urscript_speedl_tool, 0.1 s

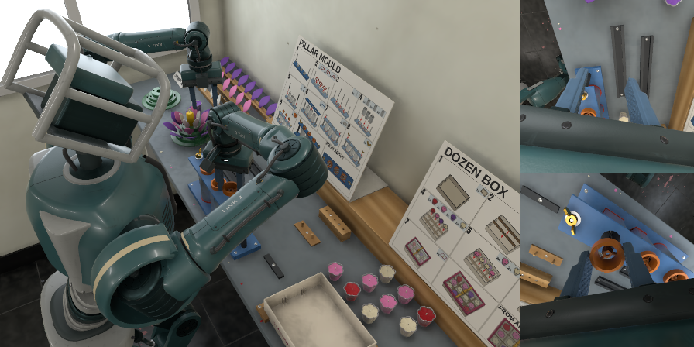R -85 810 869, 0 100 0, -96 0 28, 40. L -172 761 1173, 0 100 0, 99 0 15, 49. Base. Camera 992, -1 66 75, 100 1 0

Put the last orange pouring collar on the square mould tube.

speedl(in_tool([0.001, 0.006, 0.046, 0.00, 0.00, 0.00]), a=5) # right
rq_move(185) # right
speedl(in_tool([0.000, 0.000, 0.000, 0.00, 0.00, 0.00]), a=5) # left
rq_move(142) # left
set_base([0.000, 0.000, 0.00])
